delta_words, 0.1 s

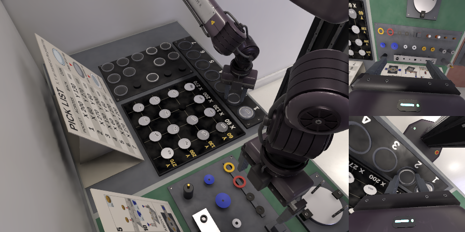R 200 714 648, 0 100 0, 96 0 -29, 45. L 161 506 210, 0 100 0, 47 0 -88, 110. Base. Camera 742, -2 79 62, 100 2 0

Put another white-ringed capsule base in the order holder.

R down 2 tipaway 0 open 15 L right 0 tipaway 0 B500500500
